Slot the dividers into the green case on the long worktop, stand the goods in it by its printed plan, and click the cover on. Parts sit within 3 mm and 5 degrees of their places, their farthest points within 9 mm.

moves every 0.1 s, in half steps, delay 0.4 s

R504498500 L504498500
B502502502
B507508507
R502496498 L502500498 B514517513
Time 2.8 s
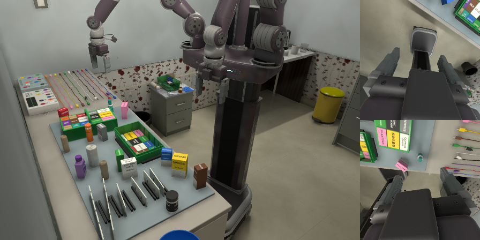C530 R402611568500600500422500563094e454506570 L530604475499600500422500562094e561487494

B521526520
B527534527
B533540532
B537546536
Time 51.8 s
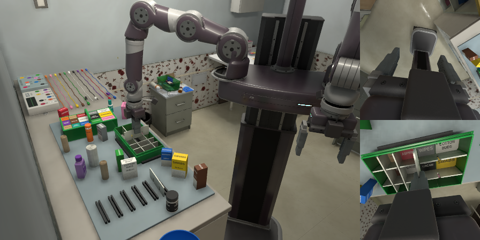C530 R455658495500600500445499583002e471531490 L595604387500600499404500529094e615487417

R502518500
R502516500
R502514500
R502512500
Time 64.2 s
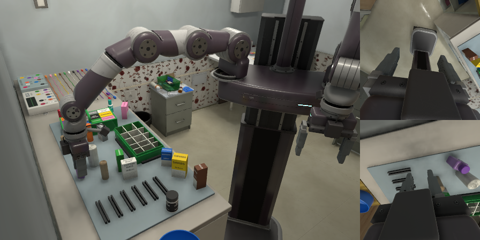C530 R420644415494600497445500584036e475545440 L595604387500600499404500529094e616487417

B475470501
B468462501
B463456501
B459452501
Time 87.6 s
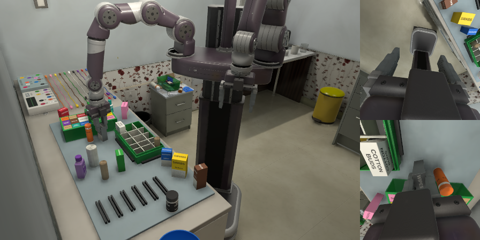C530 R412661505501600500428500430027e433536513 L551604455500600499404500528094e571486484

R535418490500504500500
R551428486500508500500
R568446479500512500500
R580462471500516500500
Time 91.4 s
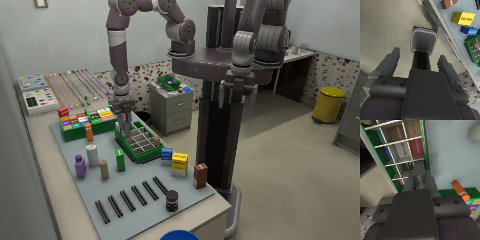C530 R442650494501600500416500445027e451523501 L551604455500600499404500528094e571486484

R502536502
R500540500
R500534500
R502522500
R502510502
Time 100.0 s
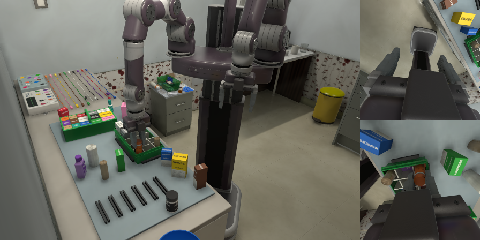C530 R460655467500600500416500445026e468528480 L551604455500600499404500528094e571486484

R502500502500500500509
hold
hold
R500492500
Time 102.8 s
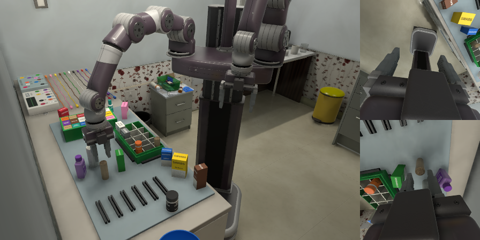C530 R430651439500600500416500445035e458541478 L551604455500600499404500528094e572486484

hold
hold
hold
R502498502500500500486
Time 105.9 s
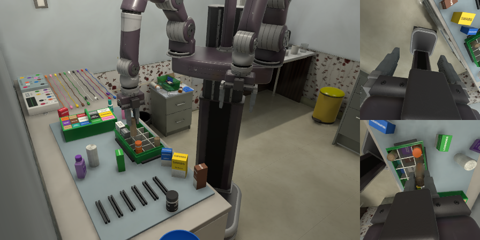C530 R455633474500600500416500445022e468509492 L551604455500600499404500528094e571486484

R502528502498500500500
R502544502
R500550500
R502542500
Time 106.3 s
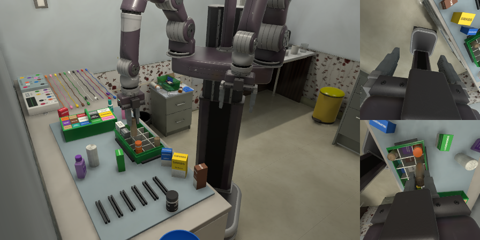C530 R455633474500600500416500445022e468509492 L551604455500600499404500528094e571486484

R502530500
R502522502
R502520502
hold
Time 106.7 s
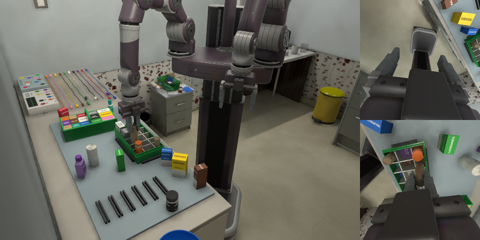C530 R455643474500600499416500445022e465516489 L551604455500600499404500528094e571486484

R502502502
R502498502
hold
R502500500
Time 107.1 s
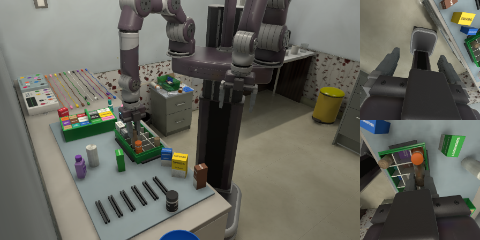C530 R455648474500600499416500445022e464522487 L551604455500600499404500528094e571486484

R502510500
R502522502
R500536502
R500542502
R502536502
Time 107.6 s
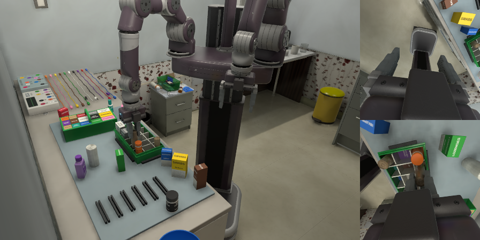C530 R455648474500600499416500445022e464522487 L551604455500600499404500528094e571486484

R502522500
R502510502
hold
hold
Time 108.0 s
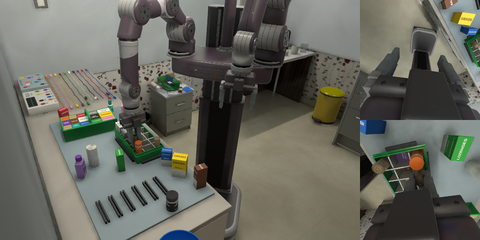C530 R455656475500600499416500445022e463529485 L551604455500600499404500528094e571486484

hold
hold
R502498500500500500514
hold
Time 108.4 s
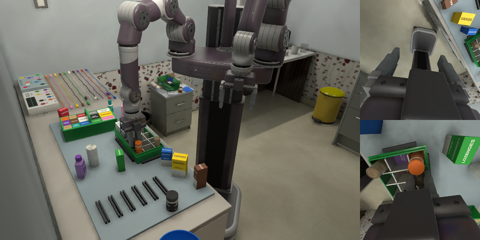C530 R455659475500600499416500445022e462532484 L551604455500600499404500528094e571486484

hold
hold
hold
R502494502
R502484502
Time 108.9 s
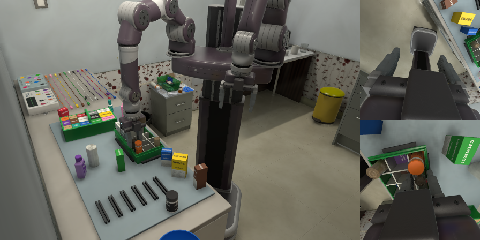C530 R455659474500600499416500445036e462532484 L551604455500600499404500528094e571486484

R502470502
R500452498e500456500 Le500500502
R496436494500502500500
R489440479500506500500
R479458460502512500500
R468482438502520500500
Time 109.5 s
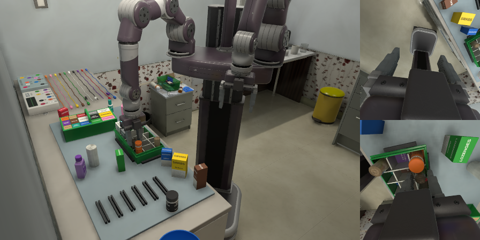C530 R455656474500600499417500445036e463529485 L551604455500600499404500528094e571486484

R457498421502528500500
R459506423500526500500
R470506444500518500500
R484502469500510500500
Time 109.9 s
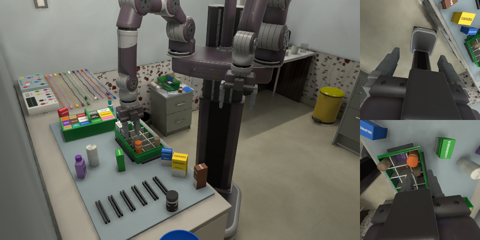C530 R452645470500600499414500449036e464520486 L551604455500600499404500528094e572486484

hold
R500498498
hold
hold
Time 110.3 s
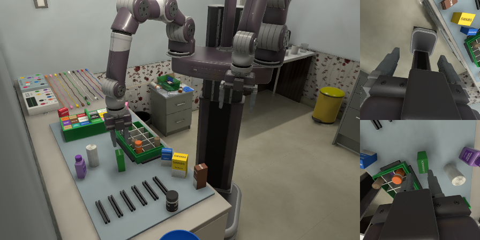C530 R444646455500600501407501464036e463526481 L551604454500600499404500528094e572486484

R502510500
R502526502498502500500
R502544502
R502554502
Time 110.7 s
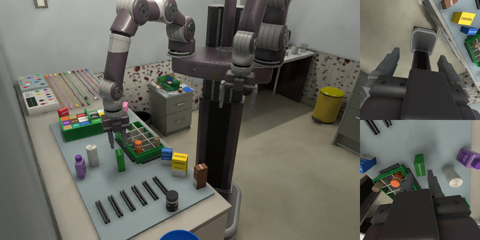C530 R443646454500600501406501465036e462527481 L551604455500600499404500528094e572486484

R502546502
R502532502
R502514502
R502504502
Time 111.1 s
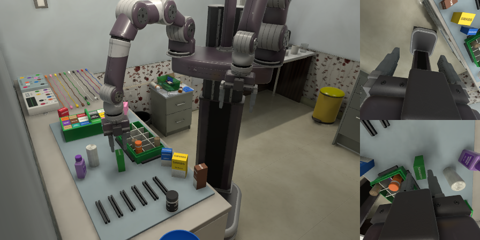C530 R443651453501600500406501466036e461531480 L551604455500600499404500528094e572486484

hold
hold
R502498502500500502497
R502498502500500502496
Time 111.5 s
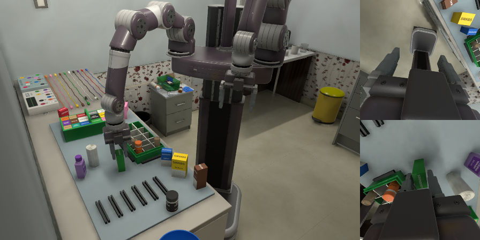C530 R443659454501600500406501466036e461538479 L551604455500600499404500528094e572486484

hold
R502496500500500500497
hold
R502498500500500500497
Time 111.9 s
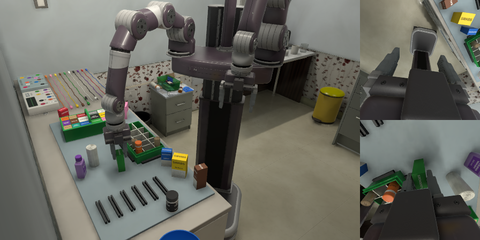C530 R443659454500600500406500466032e461538479 L551604455500600499404500528094e572486484

hold
R502498502
hold
hold
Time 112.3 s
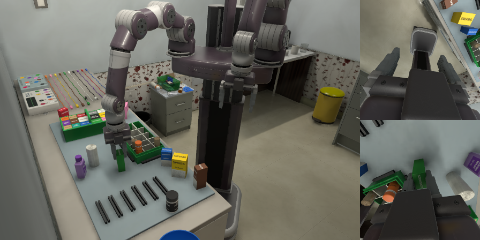C530 R443659454500600500406500466027e461538478 L551604455500600499404500528094e572486484

hold
R502494502
R502488502
R502470500
R502448502
R503414508
R507390521500498500500
R517396547500494500500
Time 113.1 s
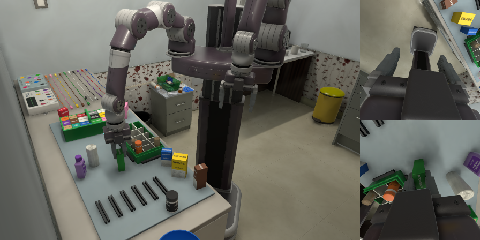C530 R443658454500600500406500466027e461537479 L551604455500600499404500528094e572486484

R525422578500490500500
R533458607500486498500
R539484625502484498500
R543500635502482500500
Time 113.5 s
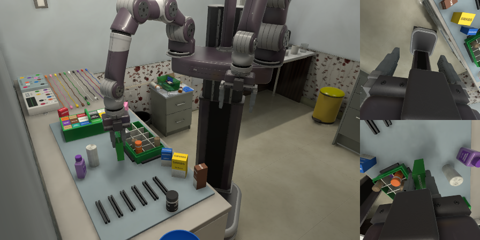C530 R443642455500600500406499466027e463523483 L551604455500600500404500528094e572486484

R543508635502480500500
R541520629502482500500e470504534 Le500500502
R538534615502486498500
R527542578500490498500
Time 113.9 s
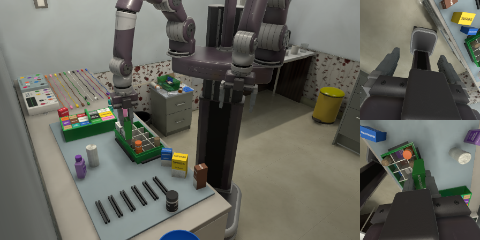C530 R450632475500600499410500457027e465508493 L551604455500600499404500528094e572486484

R515544543
R505528516
hold
hold
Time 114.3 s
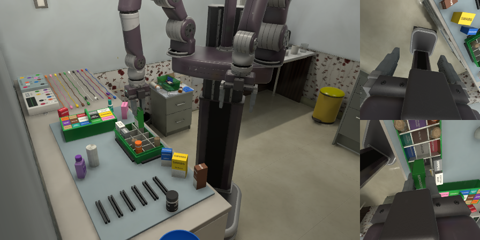C530 R458636500500600499415500447027e459508501 L551604455500600499404500528094e572487484

hold
R504508500
R502522500
R502528500
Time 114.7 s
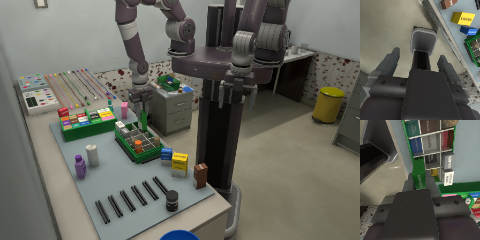C530 R460642506501600499417500445027e455515501 L551604455500600499404500528094e572487484

R502524502
R502514502
R502504502500500502500
hold
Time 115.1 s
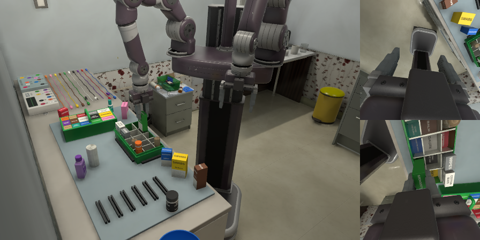C530 R460644506500600500417500445027e454517500 L551604455500600499404500528094e572487484

hold
R502508500
R502522502
R502534502
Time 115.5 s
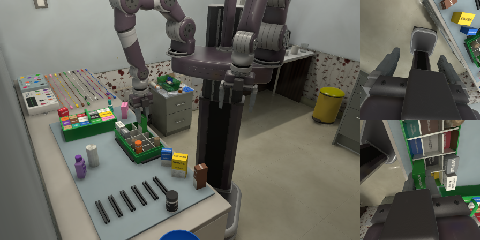C530 R460648506500600500417500445027e453521499 L551604455500600499404500528094e572487484

R502538502
R504532502
R504522502
R502510502
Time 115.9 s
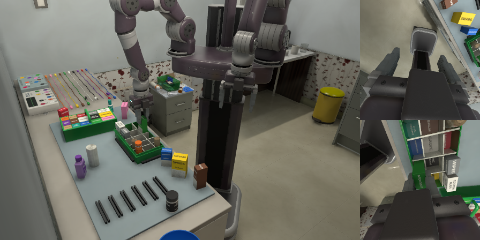C530 R460650506500600500417500445027e453524498 L551604455500600499404500528094e572487484

hold
hold
hold
R502500502500500500509
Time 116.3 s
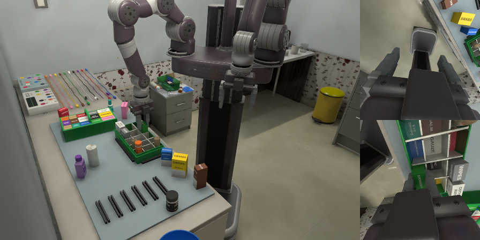C530 R460658506500600500417500445027e451531497 L551604455500600499404500528094e572487484

hold
R502498502
R502494502
R502488502
